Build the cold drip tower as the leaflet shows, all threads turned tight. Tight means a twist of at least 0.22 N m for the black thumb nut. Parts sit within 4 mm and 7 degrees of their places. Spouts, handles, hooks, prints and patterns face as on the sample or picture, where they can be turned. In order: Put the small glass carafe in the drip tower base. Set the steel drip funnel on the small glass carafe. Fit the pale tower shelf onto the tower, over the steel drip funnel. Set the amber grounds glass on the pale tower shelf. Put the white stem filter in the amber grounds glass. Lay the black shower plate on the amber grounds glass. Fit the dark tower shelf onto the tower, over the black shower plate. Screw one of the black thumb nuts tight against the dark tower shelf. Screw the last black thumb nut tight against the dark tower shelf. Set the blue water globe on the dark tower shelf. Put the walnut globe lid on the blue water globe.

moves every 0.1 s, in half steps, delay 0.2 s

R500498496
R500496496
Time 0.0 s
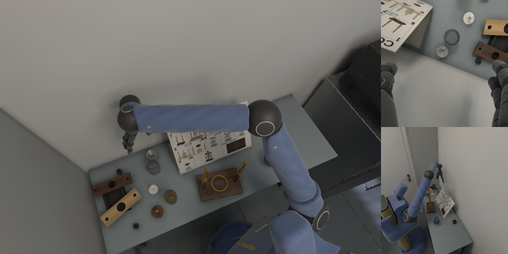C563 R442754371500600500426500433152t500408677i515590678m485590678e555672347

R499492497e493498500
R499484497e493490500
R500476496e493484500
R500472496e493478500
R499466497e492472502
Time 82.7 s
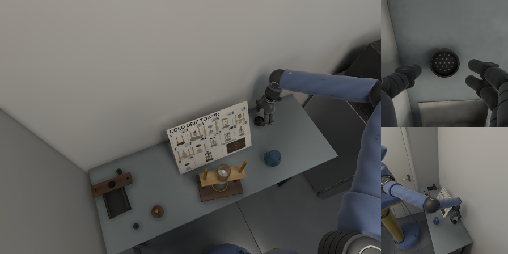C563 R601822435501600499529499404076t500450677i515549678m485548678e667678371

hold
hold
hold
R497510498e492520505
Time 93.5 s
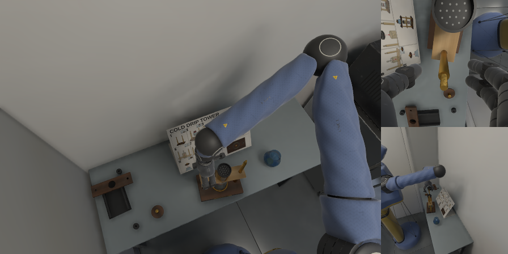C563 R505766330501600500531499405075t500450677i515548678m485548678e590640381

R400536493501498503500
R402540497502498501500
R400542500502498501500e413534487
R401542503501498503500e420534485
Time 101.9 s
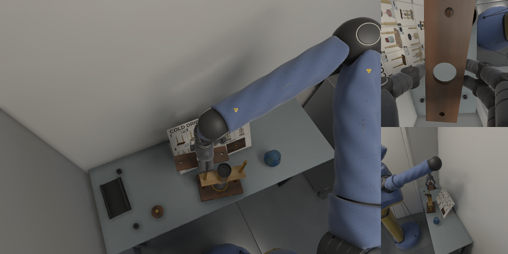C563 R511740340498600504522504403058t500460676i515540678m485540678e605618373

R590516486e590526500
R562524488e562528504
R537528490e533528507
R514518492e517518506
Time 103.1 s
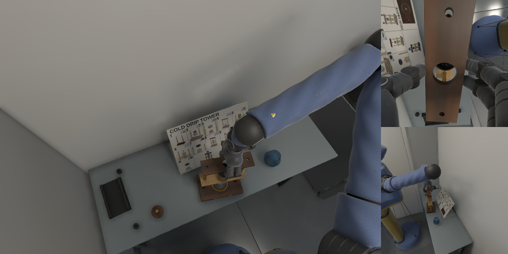C563 R535747337499600503521503402058t500460676i515540678m485540678e629625373

R499508497
R499508497
R499508497
R499508494
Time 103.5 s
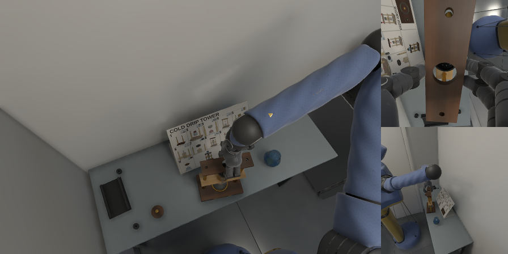C563 R535749337499600502521502402058t500460676i515540678m485540678e629626373

R499508494
R499508497
R499508497
R499508497
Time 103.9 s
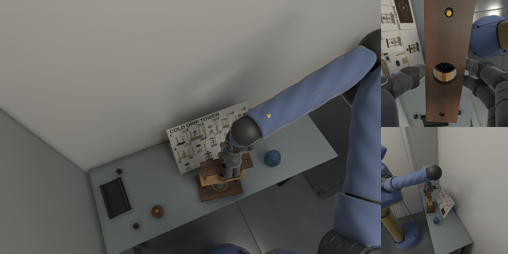C563 R535751337499600502521502402058t500460676i515540678m485540678e628628374

R500508496
R499508494
R499508494
R499506497
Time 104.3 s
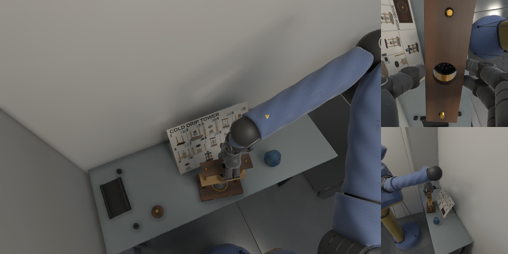C563 R535754337499600502521502402058t500460676i515540678m485540678e627629375

R499506497
hold
hold
R499498497
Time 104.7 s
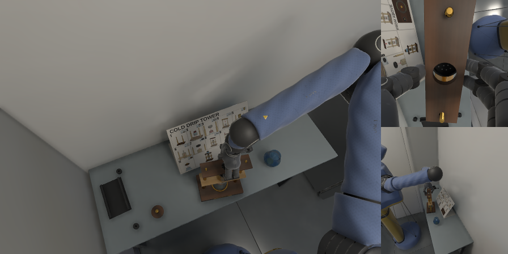C563 R535755337499600502521502402058t500460676i515540678m485540678e627630376

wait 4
Rt500524494i500480496m500481496
Rt500512498i500490499m500491499
Rt500499500i500500501m500500501
Rt500498500i500501500m500501500
Rt500497500i500502500m500502500
Rt500497500i500504500m500504500
Rt500491500i500509500m500509500
Rm500507500
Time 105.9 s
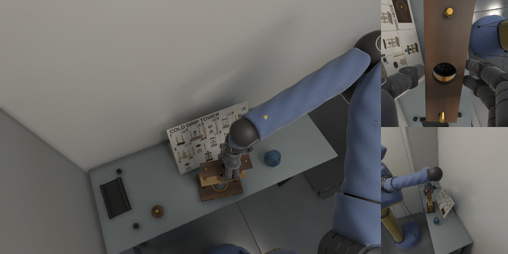C563 R535755337499600502521502402065t500456677i515543678m485543678e627631376

Ri500505500
hold
Rm500501500
hold
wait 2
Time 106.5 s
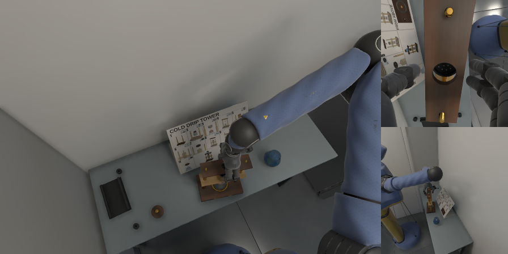C563 R535755337499600502521502402080t500448676i515550678m485550678e627631376

hold
R497498493
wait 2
R498496496
hold
Rt500501500i500499500m500499500
R499484497t500509500i500491500m500491500
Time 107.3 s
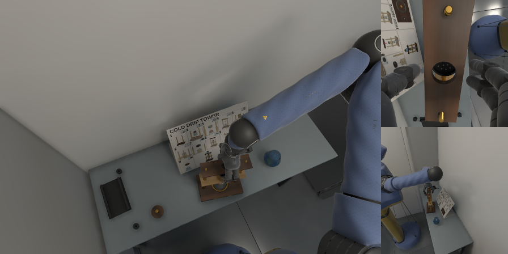C563 R535755337499600502521502402080t500448676i515550678m485550678e626630376

R498464496t500512500i500488500m500488500
R487452491t500512500i500488500m500488500
R470452483t500512500i500488500m500488500
R444458476500494500500t500504499i500496499m500497499e450466492
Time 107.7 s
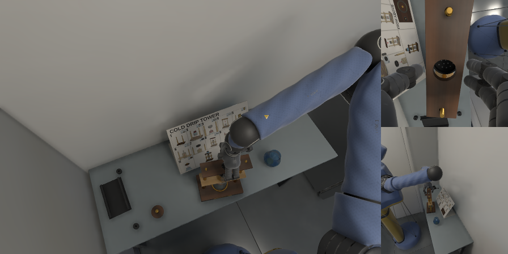C563 R534750337499600502521502402062t500457677i515542679m485541678e627627374

R421468468500488500500t500512497i500490498m500490498e421466494
R406480462500482500500t500502500i500497500m500498500e400476498
R402496457498480499500t500510498i500491498m500492498e393488501
R404510453500480500500t500498501i500500501m500501500e388502500
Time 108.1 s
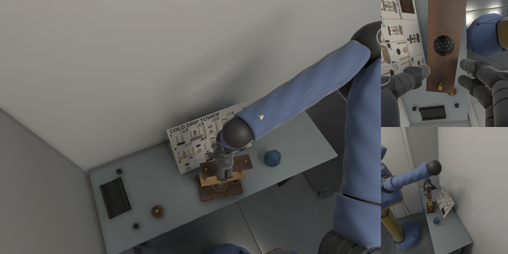C563 R521743332499600502527503404041t500468675i515532677m485532677e609619373

R409522454499482502500i500502501m500501501e392510498
R411534453499482502500t500495502i500504501e392520498
R416544454499480502500e393528496
R419552453499480502500e394536494
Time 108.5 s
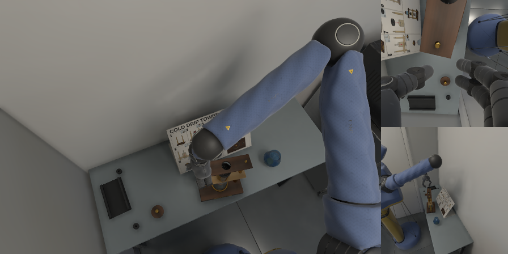C563 R501746323500600502540501408040t500468676i515530678m485531678e583619372

R420556454499482502500e398540492
R421560452499482502500
R423562453501480503500
R426560456501480503500
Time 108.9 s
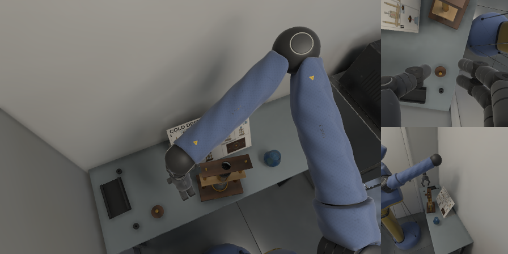C563 R483758313501600501553500415043t500467677i515532678m485532678e558627369

R426562456499480502500e411550479
R426562456500482500500e410548474
R426562456502482501500e412546467
R425562454501480503500e415548465
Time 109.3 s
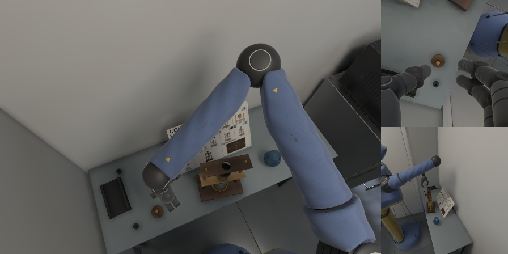C563 R466772304501600500565500424043t500467677i515532678m485532678e537637364

R422558455501480503500
R422558455499482502500
R422558455499484502500
R424558456501490503500
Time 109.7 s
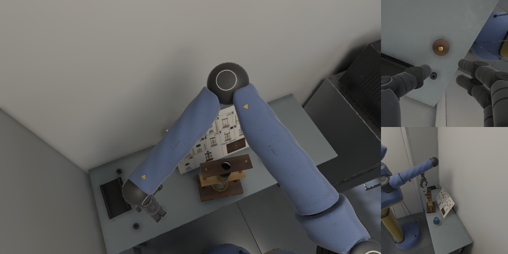C563 R449785295501600500575500434043t500467677i515532678m485532678e518647355

R424560456e427550447
R431564463e435552449
R446568470502500501500
R463578479
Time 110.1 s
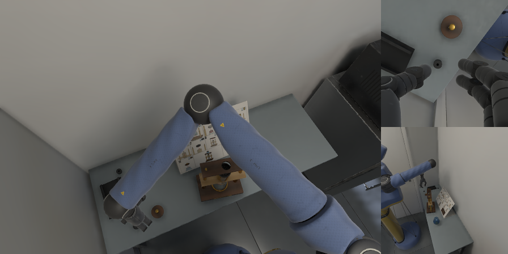C563 R433798286501600500579499439043t500467677i515532678m485532678e502658344

R480590490
R493584496
R501566498
R503540499
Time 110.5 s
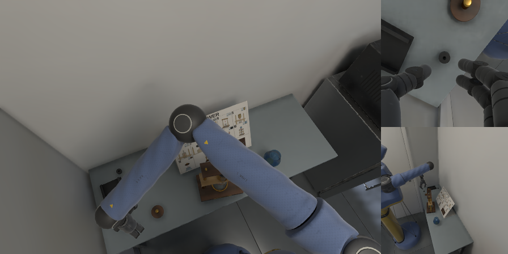C563 R426814282501600500579499439043t500467677i515532678m485532678e496669339

hold
R501500498
hold
hold
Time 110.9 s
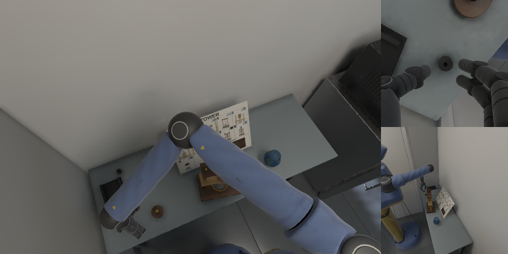C563 R425824282501600500579500439043t500467677i515532678m485532678e495677338

hold
hold
R502498501
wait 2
R501500498
